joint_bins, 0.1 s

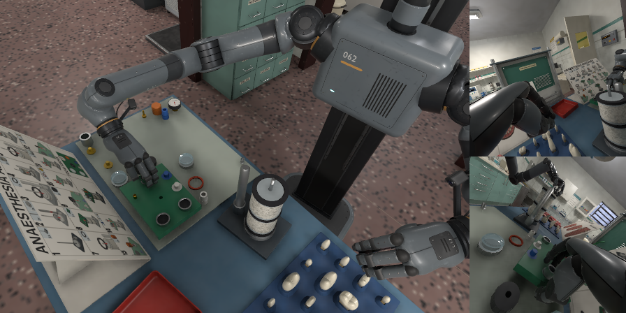R joints 40 56 -19 64 111 -89 -78, 606 -344 51, 4 27 -96, 14 95 28, 50, tips 17 14 124, 27 80 125, 6 80 125, -13 40 67. L joints 11 42 7 135 66 -67 22, 529 177 235, 23 -53 -82, -84 32 -44, 0, tips 16 -38 123, 24 -49 124, 6 -50 124, -13 -51 121. Torso joints 615. Base. Camera 849 101 723, -53 -35 -77, -62 78 7

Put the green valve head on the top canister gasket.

128 128 128 128 128 128 128 113 128 129 128 128 126 128 128 125 128 128 128 128 128 128 128 128 128 128 128 0 128 128 128 128 128 128 128 128 128 128 128 128 128 128 128 128
